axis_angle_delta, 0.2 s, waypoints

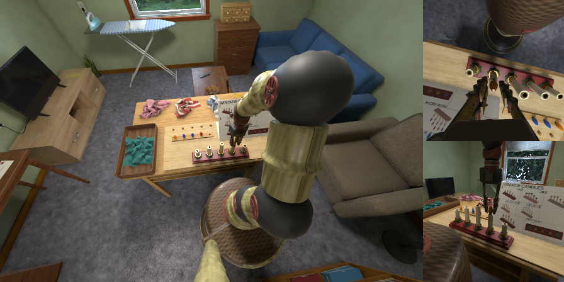R 365 -168 183, 0 0 -100, 4 100 0, 29. Camera 35 159 925, 46 -24 -85, -45 -89 0

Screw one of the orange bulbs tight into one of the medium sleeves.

position: 0.1 0.0 0.0; rotation: 0.00 0.00 1.00 29.4
